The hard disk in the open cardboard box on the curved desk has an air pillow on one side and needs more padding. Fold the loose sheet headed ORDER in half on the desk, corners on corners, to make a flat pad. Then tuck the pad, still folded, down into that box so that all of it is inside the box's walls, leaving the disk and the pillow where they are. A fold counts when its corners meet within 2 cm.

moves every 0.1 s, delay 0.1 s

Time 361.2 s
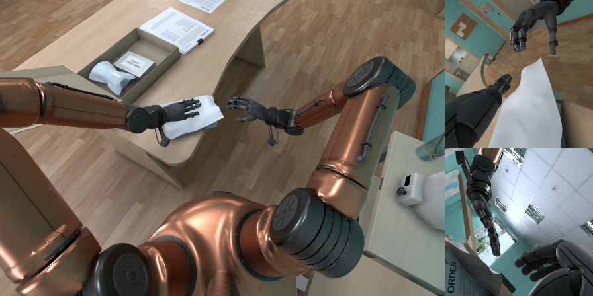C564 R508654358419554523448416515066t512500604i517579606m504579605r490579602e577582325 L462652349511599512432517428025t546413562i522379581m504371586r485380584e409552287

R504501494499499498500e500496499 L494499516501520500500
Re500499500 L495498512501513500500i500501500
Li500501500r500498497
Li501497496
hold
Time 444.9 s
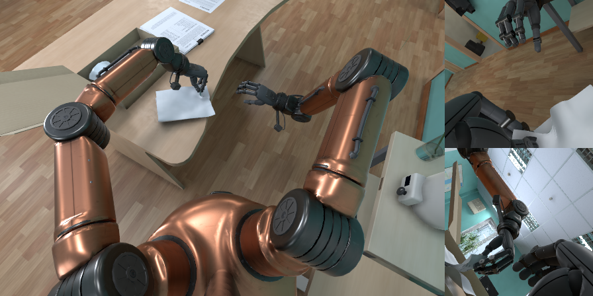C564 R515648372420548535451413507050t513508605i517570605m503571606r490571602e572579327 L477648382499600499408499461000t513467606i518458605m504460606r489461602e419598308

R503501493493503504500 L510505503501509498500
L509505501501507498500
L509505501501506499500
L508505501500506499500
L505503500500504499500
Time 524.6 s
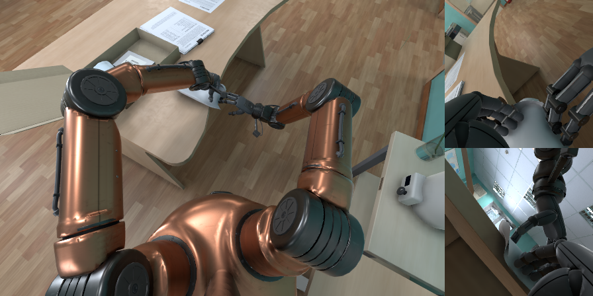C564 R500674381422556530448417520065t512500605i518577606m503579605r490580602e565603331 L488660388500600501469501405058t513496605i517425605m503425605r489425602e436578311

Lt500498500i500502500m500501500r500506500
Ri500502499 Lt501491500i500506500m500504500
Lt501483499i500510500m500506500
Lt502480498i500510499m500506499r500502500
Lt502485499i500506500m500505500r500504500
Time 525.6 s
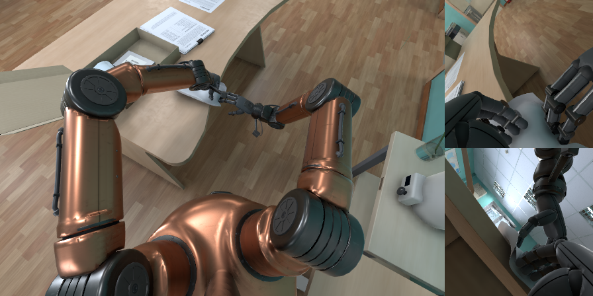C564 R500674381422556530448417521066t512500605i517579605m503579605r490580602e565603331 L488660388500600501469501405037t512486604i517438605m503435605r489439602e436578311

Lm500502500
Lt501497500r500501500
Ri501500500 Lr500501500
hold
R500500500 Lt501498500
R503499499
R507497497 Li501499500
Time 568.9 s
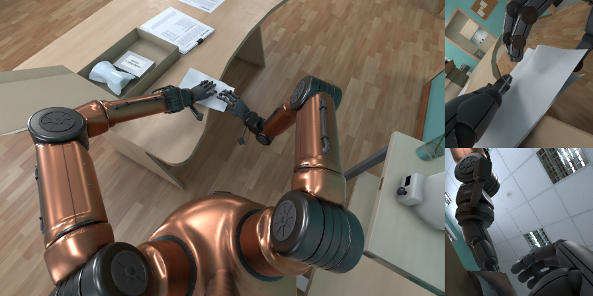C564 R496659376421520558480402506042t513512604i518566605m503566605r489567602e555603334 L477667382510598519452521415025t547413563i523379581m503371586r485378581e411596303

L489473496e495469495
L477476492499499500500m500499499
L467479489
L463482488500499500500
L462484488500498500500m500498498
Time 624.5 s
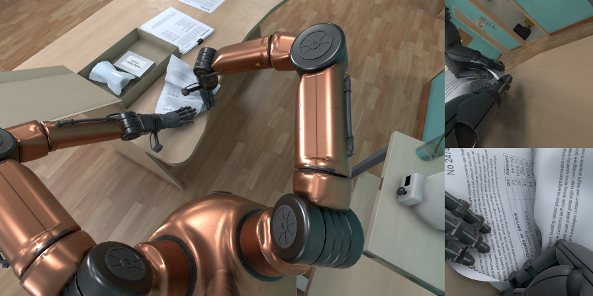C564 R483659371518591462471542586000t513531606i518542605m504539606r489538602e545571333 L456670353516598515429522433025t547413563i522380581m504371585r485378581e390584285

R499501501488500494500
R499501501488500493500
R500502501491500495500 Li502501502m498505505
R500502500495500498500
Lm498505506
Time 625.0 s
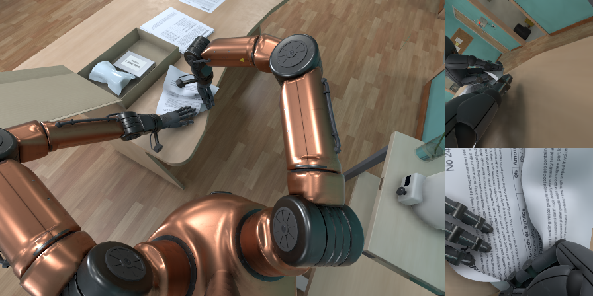C564 R482659371526580446476560576000t513531606i518542605m504539606r489538602e536579336 L456670353516598515429522433025t547413563i522379581m504371585r485378581e390584285

hold
hold
Li503502501
hold
R501502500499501499500 Lm498504504
R501504500496501497500
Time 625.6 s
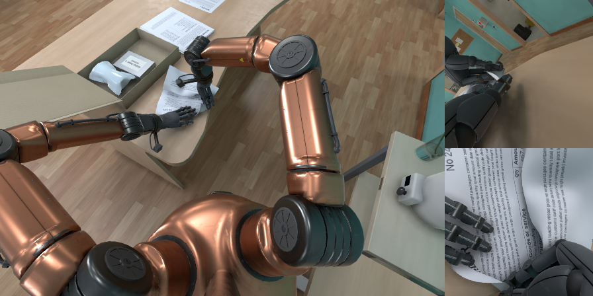C564 R482659371526579445476560576000t513531606i518542605m504539606r489538602e536579336 L456670353516597516429522433025t547413563i522380582m504371586r485378581e389584285

R500504500494500496500
R500504500495500497500
Li502500501m497504505
hold
Lm497504504
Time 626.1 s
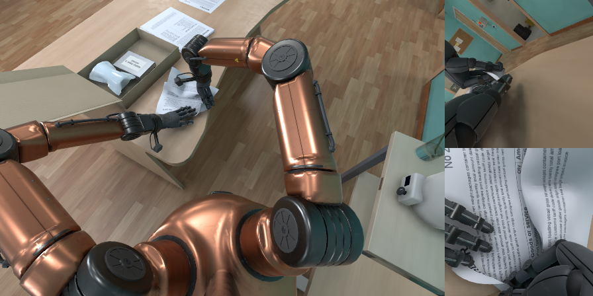C564 R482659372529575441479565573000t513531606i518542605m504539606r489538602e532582336 L456670353516597516429522433025t547413563i523380581m504371586r485378581e390584285

Lm498507507
R501502500500500500500t500510497
R501500499505500503500t500504498i500500499m499503500r500506501 Lm498504504
R502497499512500507500t500493499i501513501m499511499r499515501
R502495498515500509500t500483499i500521501m500524500r500523501
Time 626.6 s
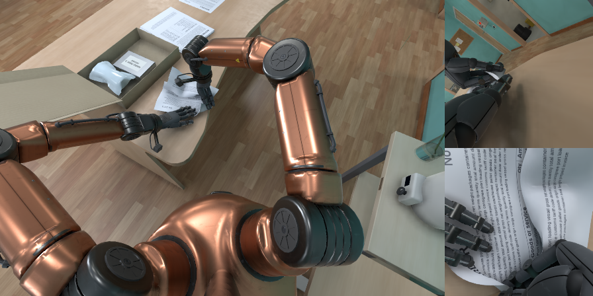C564 R482660371528578443477563575000t513531606i518542605m504540606r489539602e534580336 L456670353516597516429522433025t547413563i523380582m503371586r485378581e390584285

R501495497516500509500t500482500i499523500r500519500 Li501501500
R501496498516500509500i499520499m501514500r501510499 Li500501500
R502496498516500509500t500495499i499517498m500510499r501507499e520483492 Lm500504504
R502495498516500509500i499512498m500505499 Lm501504504
R501494497516500510500i500502500m500502500 Li499500500
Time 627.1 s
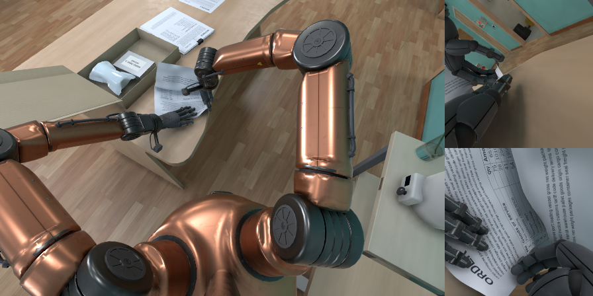C564 R483658371515593466470537588037t513514605i517565605m504563606r489562603e546569332 L456670353516598516429522433025t547413563i524380581m501371585r485378581e390584285

R502493497515500510500i501495501m500499500 Lm502505505
R502493496515500509500
R502492496516500509500i500495501 Li499500501m503505505
R502491497516500509500 Lm503506506
R507493497514495507500 Li499500501m503505505
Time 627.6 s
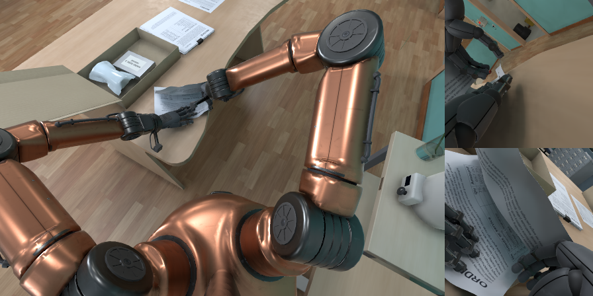C564 R483654370496600498466500594040t513513604i518567605m503566605r490566602e555563328 L456670353516598515429522433025t547413563i523380581m502371585r485378581e390584285

R514495496512490505500
R517495496511488504500e535510490 Li499500500
R518496496511488503500 Li499499499m502504505
R518497495511487504500 Lm503504505
R518498495510487505500 Li500500499m503504506
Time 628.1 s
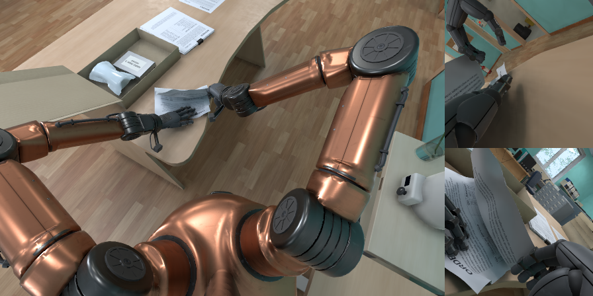C564 R490651369484597520452475584040t513513604i517565605m503566605r490566602e571568324 L456670353516598515429522433025t547413563i522379581m503371585r485378581e389585285

R519499496510488506500 Li500501501m502506506
R519500497509488507500 Lm501506506
R519502498509488508500 Lm501504505
R518503499508488509500 Lm501505506
R519503499508488509500 Lm501506506
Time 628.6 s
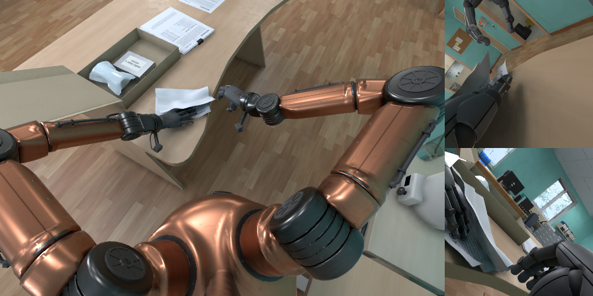C564 R499650367467589531439455565040t513513604i517565605m503566605r490566602e592581312 L456670353516598516429522433026t547413563i522379581m504371585r485378581e390585285

R519503499507488510500 Lm501506506
R519504499507488510500 Lm500505505
R519504499507488510500 Lm500506506
R519504499507488510500
R518504499507488510500
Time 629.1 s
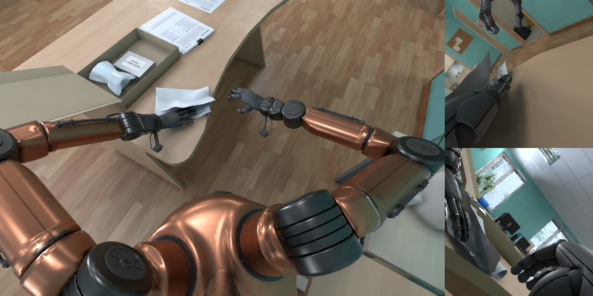C564 R508651367444576532437436543040t513513604i517565605m503566605r490566602e605614292 L456670353516598516429522433025t547413563i522379581m504371585r485378581e389585285

R518504499507488510500
R516504498507489509500
R510502498504493506500
R503500499
hold
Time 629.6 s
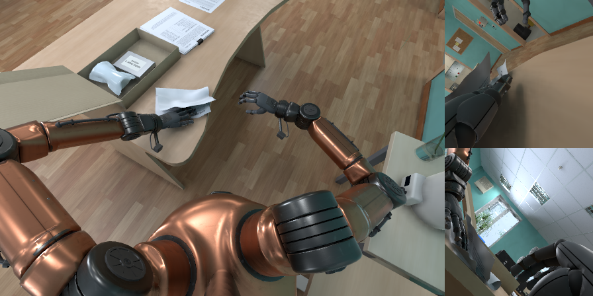C564 R517653366427562529442422523040t513513604i517565605m503566605r490566602e599637282 L456670353516598516429522433025t547413563i522379581m504371585r485378581e389585285

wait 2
Lm500506506
L499500497
L498496494
L495495489
L493497482499499501500
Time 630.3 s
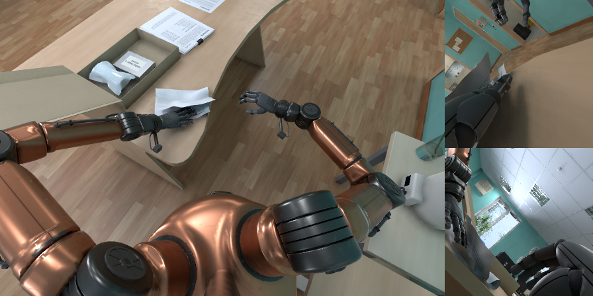C564 R517653366427562528442422523040t513513604i517565605m503566605r490566602e599637282 L455669352515598515429522433024t547413563i522379581m504373587r485378581e389584283

L492499478499498500500m500502502
L492500476499498500500m500500501
L492500476500498500500m500499500
L492500477500498500500
L492500477500498500500m500499499
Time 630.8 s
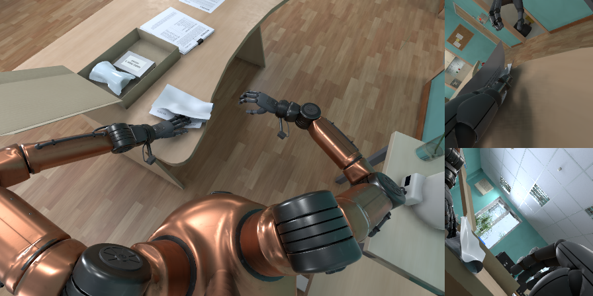C564 R517653366427562528442422523040t513513604i517565605m503566605r490566602e599637282 L452669342515598515431521431024t547413563i522379581m504374589r485378581e380590271

L492499477500498500500
L491496478499498500500m500499499e491499476
L488490481499497500500m500499499e493488478
L486482486500495500500e494483477
L484473491500493500500e496477477
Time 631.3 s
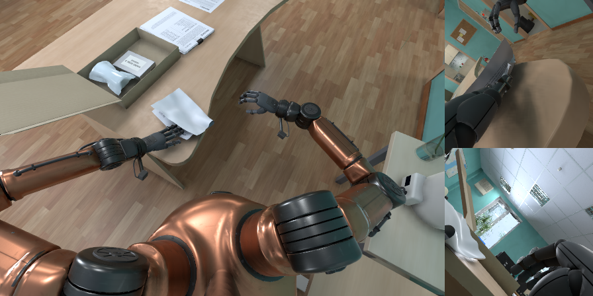C564 R517653366427562528442422523040t513513604i517565605m503566605r490566602e599637282 L446666329514598515434521428025t547413563i522379581m504373588r485378581e374591257

L483470499500493500500m500499499e500469484
L483471510500494500500
L484474520500496500500
L485476527500496500500m500499499
L485477530500496500500
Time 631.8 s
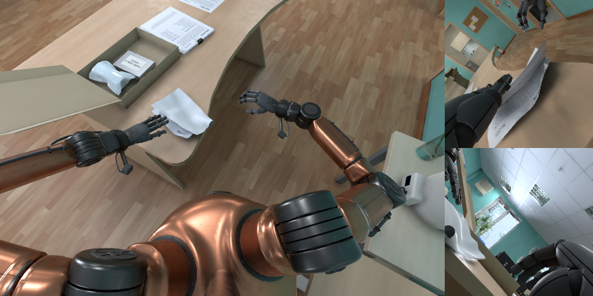C564 R517652366427562528442422523040t513513604i517565605m503566605r490566602e599637282 L437651331512598517443521421025t547413563i522379581m504372587r485378581e376573252

R500500500 L486479529500497500500
L489481524500498500500
L493488513
L497496503500499500500
hold
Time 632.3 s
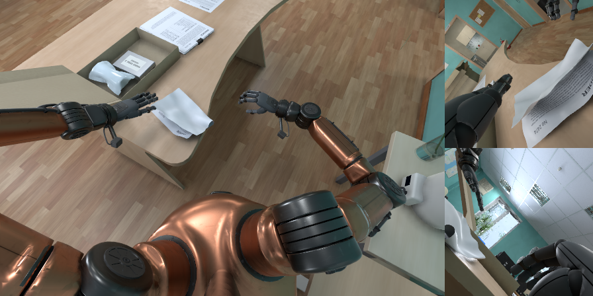C564 R516653366427562528442421523040t513513604i517565605m503566605r490566602e599637282 L430641344511598517446521418025t547413563i522379581m504371586r485378581e393548265

hold
L513505505500504501500
L524511510500507501500
L529514512500508500500
L530513513500509500500
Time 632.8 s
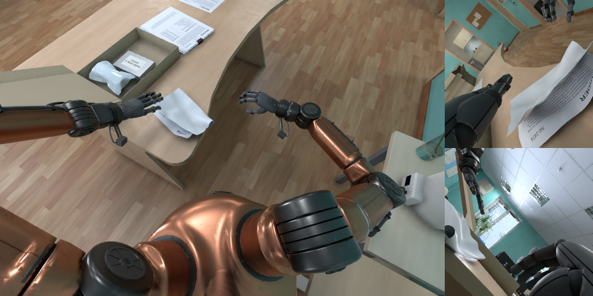C564 R517652366427562528442422523040t513513604i517565605m503566605r490566602e599637282 L435644346512598517443520420025t547413563i522379581m504371586r485378581e393551269

L530514513500509500500
L528515513500508500500
L520519509500506500500
L512522505
L505524503
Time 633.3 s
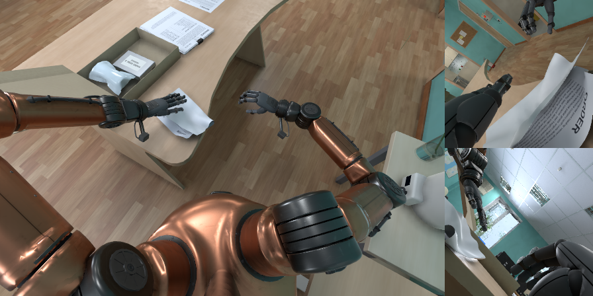C564 R517652366427562528442422523040t513513604i517565605m503566605r490566602e599637282 L450653353514598514432520430025t547413563i522379581m504371586r485378581e398559283

L501523502
L500520500
L500518500
L500515500
L500513500
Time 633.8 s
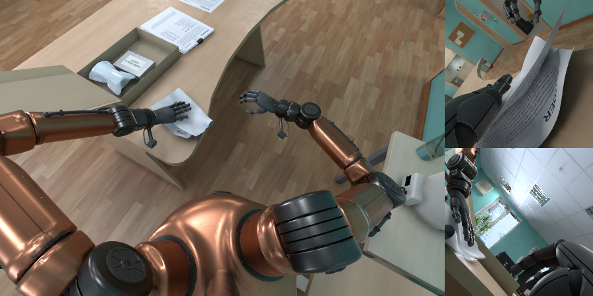C564 R517652366427562528442422523040t513513604i517565605m503566605r490566602e599637282 L452665353514598514431520430025t547413563i522379581m504371586r485378581e391576284

L500512500
L500510500
L499507500
L500504500i501501500m500502502
L503503506499496501500e496519498
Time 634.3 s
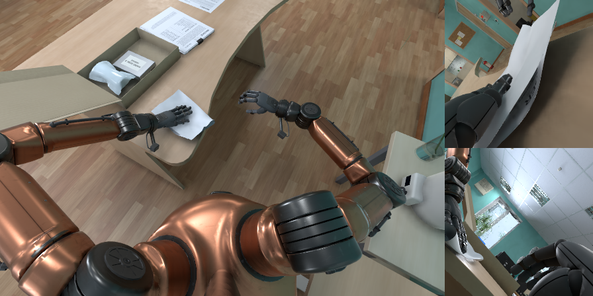C564 R517652366427562528442422523040t513513604i517565605m503566605r490566602e599637282 L452670354515598515431521430027t547413563i522379581m504369583r485378581e388584283

L506503512499491501500i500501501m500503503r500501502e493536495
L506503516499489500500i500501502m500504503r499501502e496539496
Re501498501 L505502517499488501500m499504504
L505502517499488501500m499505505
L506502517499488501500i500502502m499505505r499502502
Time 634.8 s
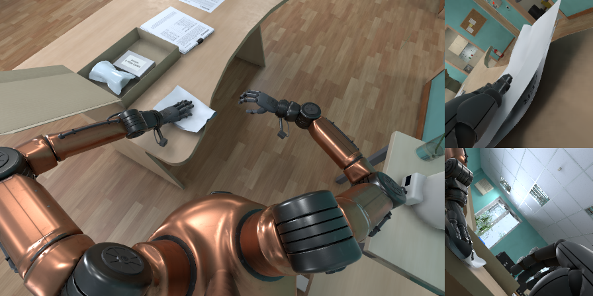C564 R517652366427562528442422523040t513513604i517565605m503566605r490566602e599637282 L455670360513598518442522422026t547413563i523379580m504369582r485377581e386600281

L506502516499488501500i500502502m499505506
L506502516498488501500m499505506
L507503517498488501500m499505506
L507503517499488501500m499504506
L507503516498488500500
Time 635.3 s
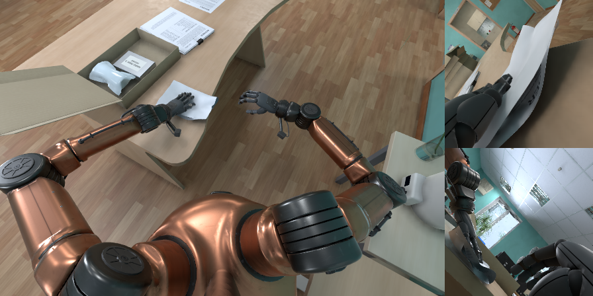C564 R517653366427562528442422523040t513513604i517565605m503566605r490566602e599637282 L458670369509598520460522411025t547413563i522380582m504371584r485378582e391613284

L506503516498490500500m499505506
L504503510498494501500m499504504
L502503503498497501500r500501501
Lm499505505
Lm498506506
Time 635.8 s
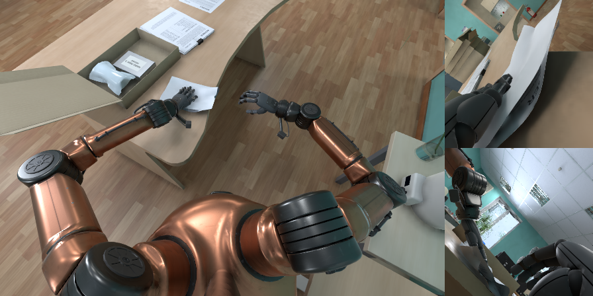C564 R517653366427562528442422523040t513513604i517565605m503566605r490566602e599637282 L460670375506598521473522406025t547413563i522380582m504370585r485379582e396617288

Lr501501501
L500498499
L500489499i501500500r501500500
L502480500499502500500m499505505
L505474501499504500500i500499499m501500500r500499499
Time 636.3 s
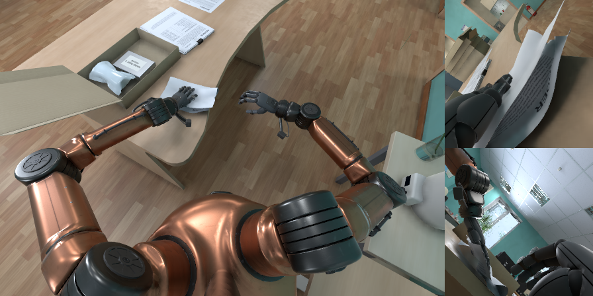C564 R517653366427562528442422523040t513513604i517565605m503566605r490566602e599637282 L460668375506598521474521406023t547413563i523381582m502374589r485379583e396615288

L512479503499508500500m501496496
L520489504500512500500
L520503504500510500500
L513516503
L507521501500501500500
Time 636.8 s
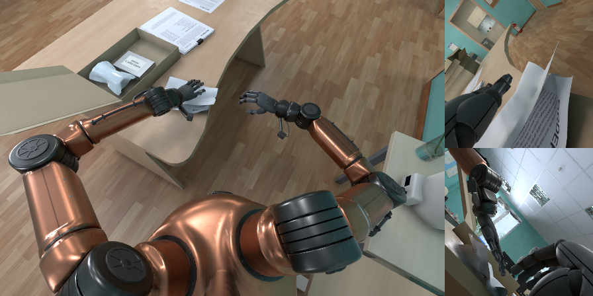C564 R517653366427562528442422523040t513513604i517565605m503566605r490566602e599637282 L467661377508598519460521411025t547413563i523380581m503372586r485379582e398607293

L503520500
L501515500
L500512499
L499508499m501500500
hold
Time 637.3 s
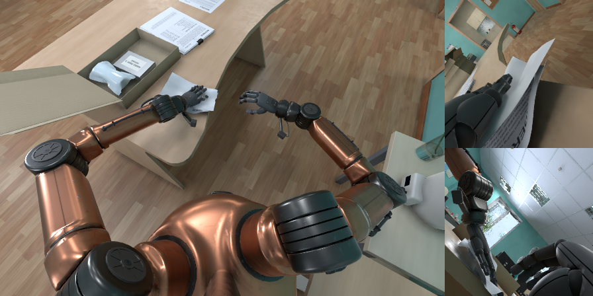C564 R517653366427562528442422523040t513513604i517565605m503566605r490566602e599637282 L469670377509598520459522411027t547413563i523378579m503370584r485378582e401613294

L499498500i500502503
L499488500m501502503
L501479499499502501500i499503503m501502503e497484502
L504474498499505500500i500501501m500500501e497482502
L509478496500509500500i500500499e499479504
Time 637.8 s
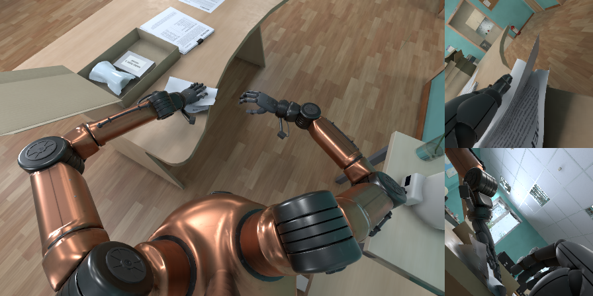C564 R517653366427562528442422523040t513513604i517565605m503566605r490566602e599637282 L469665377509598519457521412025t547413563i522381583m504371586r485378582e400610294

L516489494500513500500m499500499e503482506
L516503494499511500500m500499498
L511516496500505500500
L506521497m500498497
L502520499
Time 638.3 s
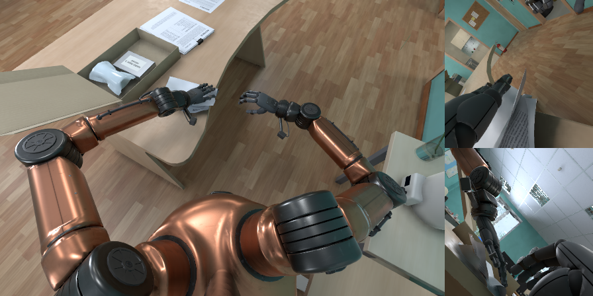C564 R517653366427562528442422523040t513513604i517565605m503566605r490566602e599637282 L476665374512598517444521420024t547413563i523380581m504373588r485378582e401606296

L500516500
L500512500
L500509499
Lm500499498
L500493499r500502503
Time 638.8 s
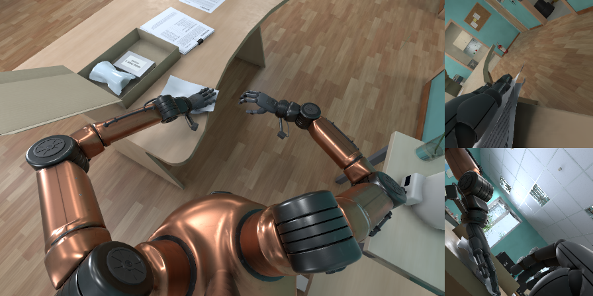C564 R517653366427562528442422523040t513513604i517565605m503566605r490566602e599637282 L476671375512597519444523420026t547413563i523379581m504370584r485377580e402611295

L500475500m500500499
L495466502499496501500m500499498
L486472504499490501500m500499498r500500499
L476484508499485500500m500499499r500499498
L469494511500484500500r500500499
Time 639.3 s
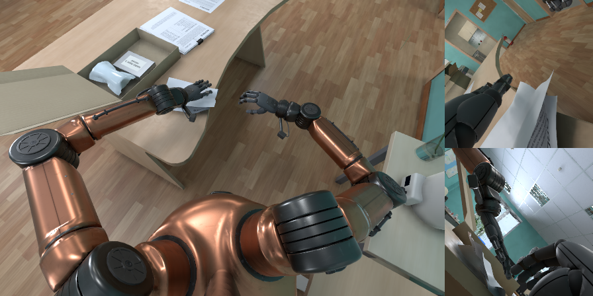C564 R517653366427562528442421523040t513513604i517565605m503566605r490566602e599637282 L473660375510598518450521416025t547413563i523380581m504372587r485379583e400604295

L467506512500484500500
L471519512500485500500m500498498
L480528509500490500500e501524495
L490531504e503525496
L497523501
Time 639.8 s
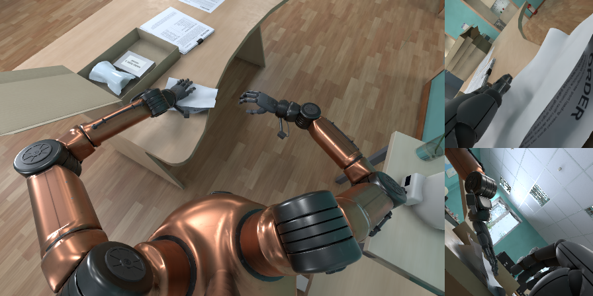C564 R517653366427562528442422523040t513513604i517565605m503566605r490566602e599637282 L458667381505598520475520405025t547413563i523380581m504370585r485379582e398611292

L499510500
L499498499
L500488499
L499478500499498500500m500501501
L497473501500496500500
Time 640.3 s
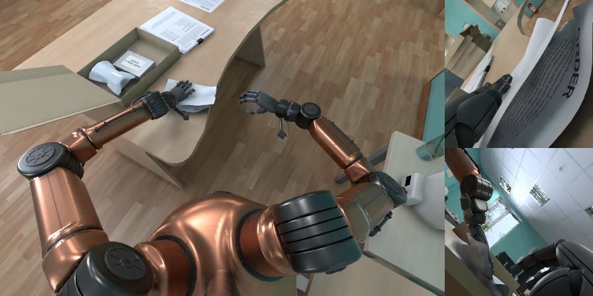C564 R517652366427562528442422523040t513513604i517565605m503566605r490566602e600637282 L457668381505598520475521406026t547413563i523380581m504370585r485378581e398613291

L490478503500493500500
L482489505500490500500
L481503505500491500500m500499498
L487516504
L493521502
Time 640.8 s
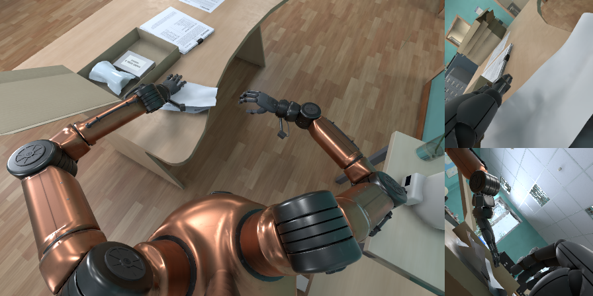C564 R517652366427562528442422523040t513513604i517565605m503566605r490566602e600637282 L450662383503598521488521403024t547413563i523380581m504373588r485379582e396609291

L498519501
L499516500
L500512499
L500508499m500498498
Lm500499499
